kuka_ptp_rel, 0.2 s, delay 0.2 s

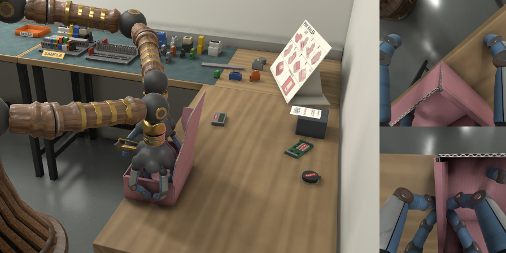R joints 28 83 -97 77 84 -83 4, 788 -126 886, 0 -2 -100, 69 73 -1, 21, tips 0 -22 172, 19 2 171, 3 19 171, -18 -2 170. L joints 29 82 -99 90 82 -82 -25, 714 75 869, -1 0 -100, -4 100 0, 195, tips 0 110 179, 110 0 179, -1 -109 180, -110 0 179. Torso joints 314. Base. Camera 1182 -1114 1707, -25 84 -49, 96 30 2

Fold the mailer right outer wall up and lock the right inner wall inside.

R: PTP_REL {A1 -0.11, A2 0.14, A3 0.16, A4 -0.19, A5 0.12, A6 -0.16, A7 -0.12}
R: GRIP(3.6)
L: PTP_REL {A1 0.27, A2 3.32, A3 1.87, A4 1.53, A5 3.24, A6 -1.82, A7 1.30}
L: SET_middle({middle_x 0.9, middle_y -8.7, middle_z -2.9})
L: SET_ring({ring_x -4.5, ring_y 0.6, ring_z -1.9})
SET_torso({t1 -2.3})
